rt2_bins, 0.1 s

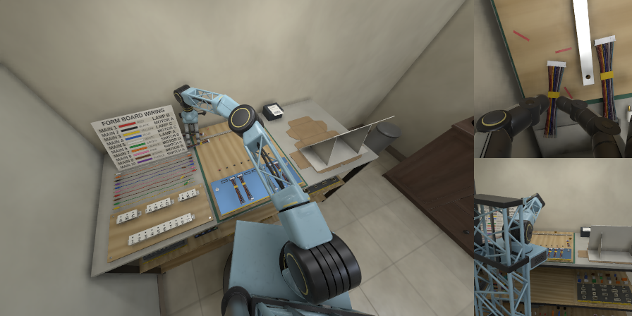R 778 601 54, 2 1 -100, -97 -25 -2, 8, tips 0 -17 176, 30 120 162, 0 14 178, -30 125 157. Base. Head 7 54. Camera 13 212 827, 59 7 -81, 12 -99 0

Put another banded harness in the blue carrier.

0 128 128 128 128 128 128 242 128 128 128 128 129 127 128 128 128 128 128 128 128 128 128 128 128
